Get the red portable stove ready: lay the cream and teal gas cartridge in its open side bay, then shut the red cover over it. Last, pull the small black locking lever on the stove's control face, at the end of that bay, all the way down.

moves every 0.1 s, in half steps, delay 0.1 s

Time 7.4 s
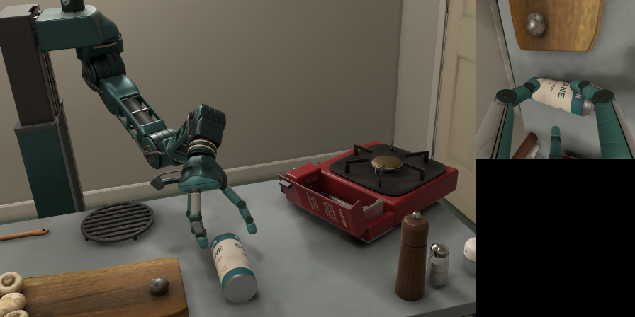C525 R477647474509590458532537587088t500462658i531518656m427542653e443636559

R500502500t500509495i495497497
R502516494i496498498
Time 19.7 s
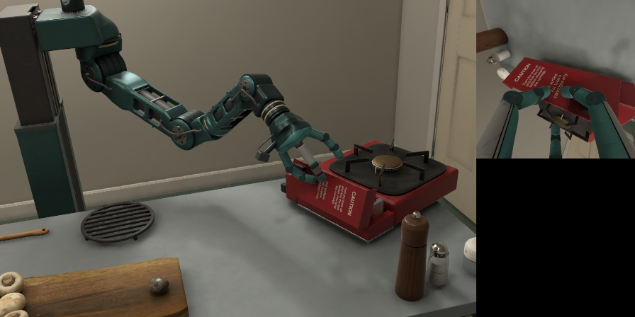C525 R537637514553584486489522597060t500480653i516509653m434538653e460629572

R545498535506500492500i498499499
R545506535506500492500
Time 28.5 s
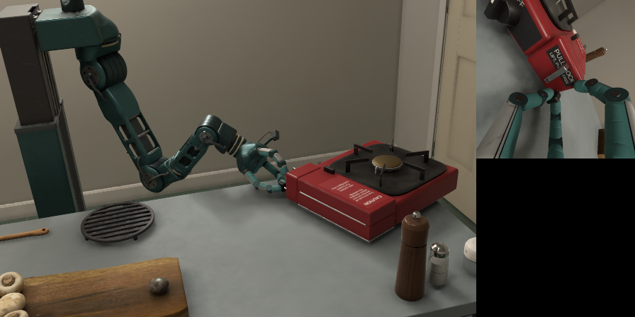C525 R517661550559540430446454429029t500487652i538522650m489506652e431675601

R498498504531500527500
R500498502533500527500
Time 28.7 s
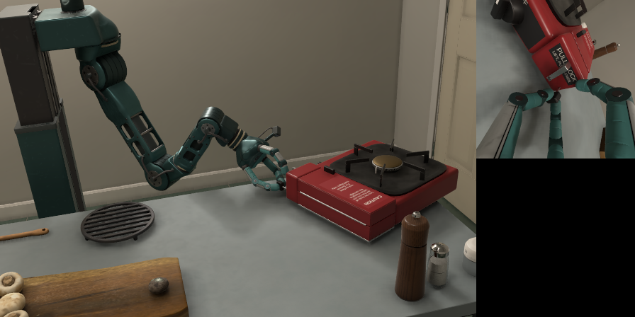C525 R516661551555552434450457425030t500487652i539522650m489506653e436671598

R500500502527500523500i491495501
R498502502516500514500i495497502
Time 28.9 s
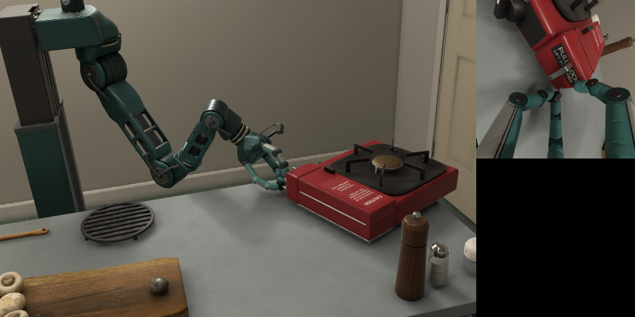C525 R516661551552559438452460422027t500487652i536521649m489506653e438669596

Ri500500503
R498500504i505503502m531481474
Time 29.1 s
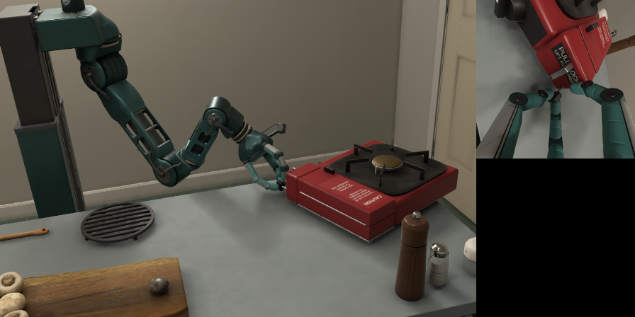C525 R516661551550563440453461420023t500487652i530518650m489506653e441667594

Rt500525485i507504502m531481475
Rt500513493i504502501m517489489
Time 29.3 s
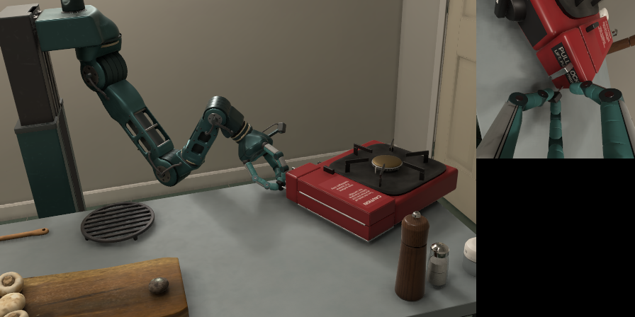C525 R516661551549564441454462420023t500487652i530517650m489506653e441667594

Rt500500499i500500499m501500500
R498502504t500499500i501501500m499500500
R496502504t500499500i502501500m499501500
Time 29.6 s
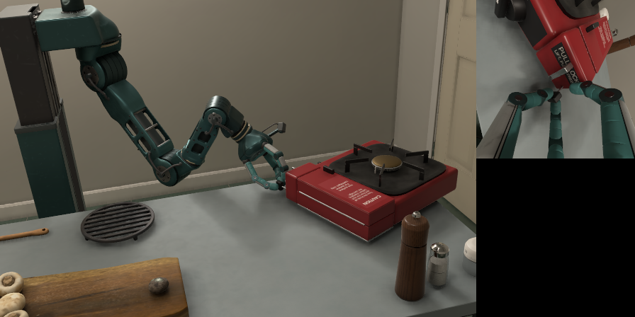C525 R516661551549564441454462420026t500485652i530517650m488507653e441667594

R494496508500498500500t500499500i503502501m499501500
R488482514496500498500t500498499m498501499
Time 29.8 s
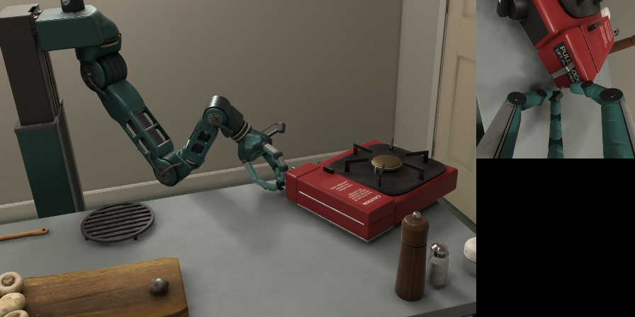C525 R515661552549564441454462420028t500485653i531518650m487508653e441667594

R481458523488500488500t500490499i505503501m492505499
R473432531475500479500t500489500i504502501m490506499
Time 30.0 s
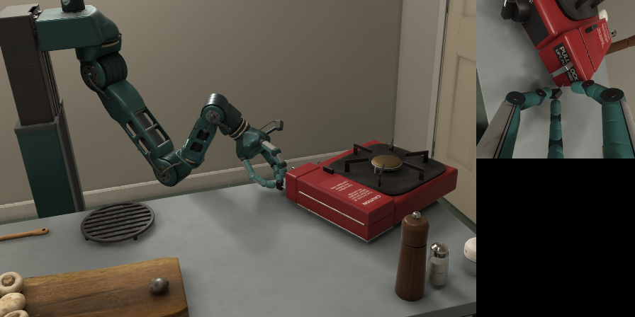C525 R513657554551560439453460421033t500482652i533519651m485509653e441668595

R471422533467500473500t500492501m492505500
R479426527467500473500i500500501
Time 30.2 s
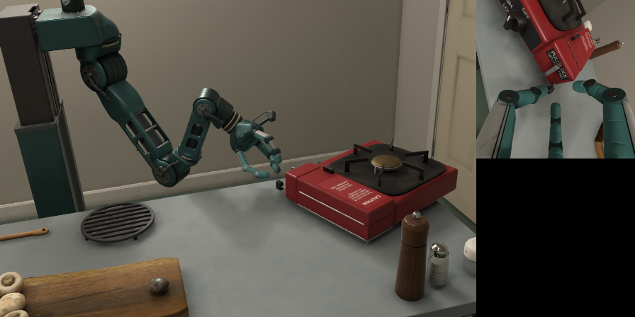C525 R510649558557548433449456426045t500474652i536521651m478512652e439670599

R488446514475500481500i498499501
R496474504488500490500i497498501
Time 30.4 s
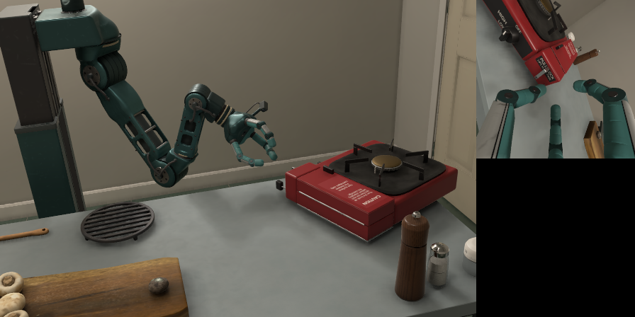C525 R509643559560538429446454429046t500474653i536521652m477513653e438671600

R500494500i496498501
Ri496497500
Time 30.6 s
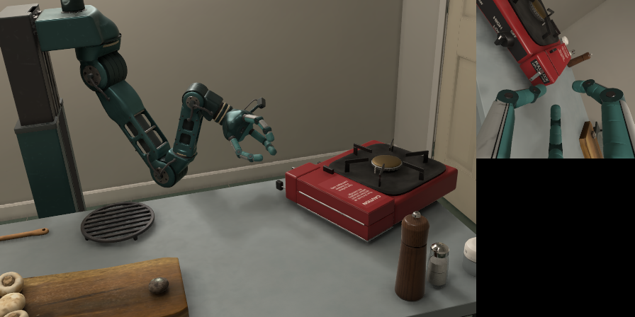C525 R509641559561535428445453431045t500474653i534520652m477513653e437672601

Ri496497500
Ri496497500
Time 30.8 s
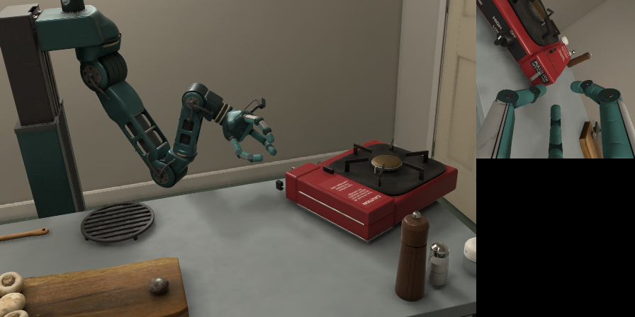C525 R509641559560535428445453431043t500474653i531518653m477513653e437672601

Ri496497500
Ri496497500
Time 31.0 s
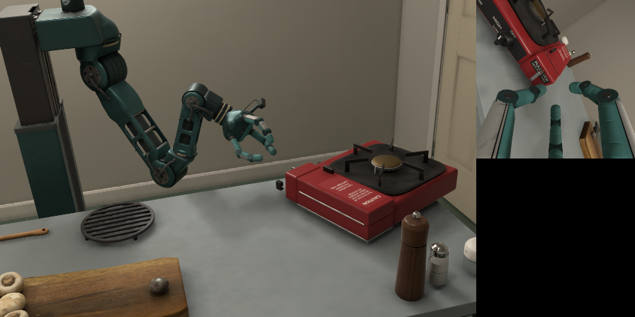C525 R509641559560535428445453431041t500474653i529517653m477513653e437672601

Ri496497500
Ri496497500
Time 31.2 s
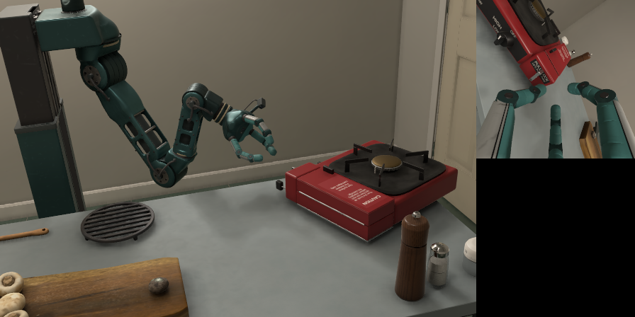C525 R509641559560535428445453431039t500473653i527515653m477513653e437672601

hold
hold
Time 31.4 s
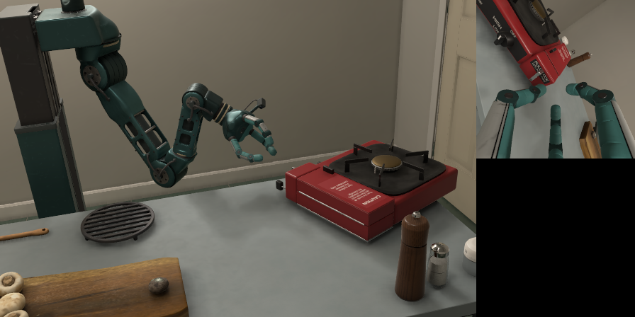C525 R509641559560535428445453431037t500473653i524514653m477513653e437672601

hold
hold
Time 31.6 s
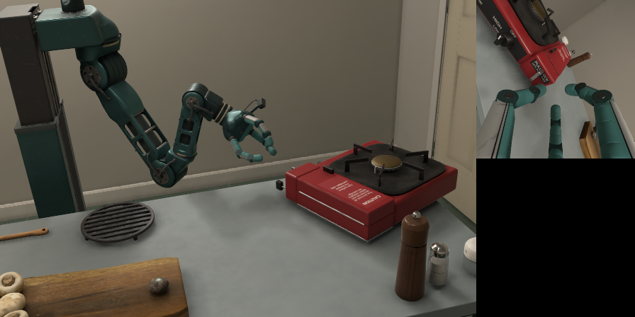C525 R509641559560535428445453431037t500473653i523513653m477513653e437672601

hold
hold
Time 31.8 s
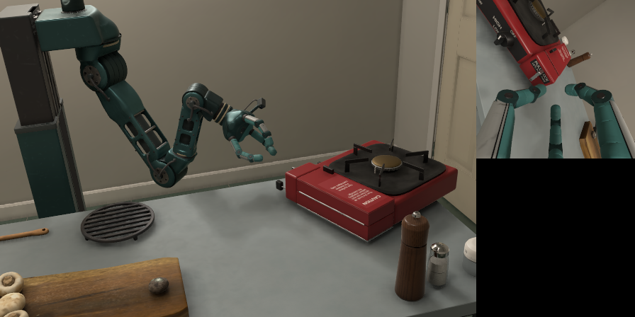C525 R509641559560535428445453431037t500473653i523513653m477513653e437672601

hold
hold
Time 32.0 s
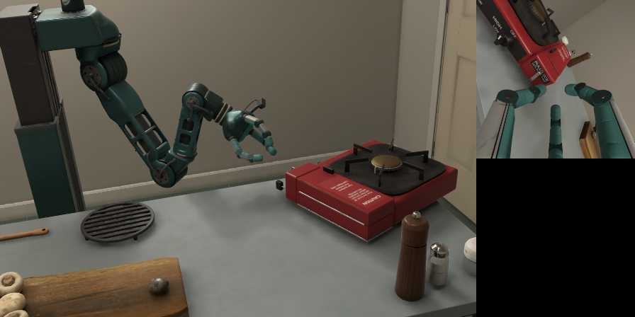C525 R509641559560535428445453431037t500473653i523513653m477513653e437672601

done
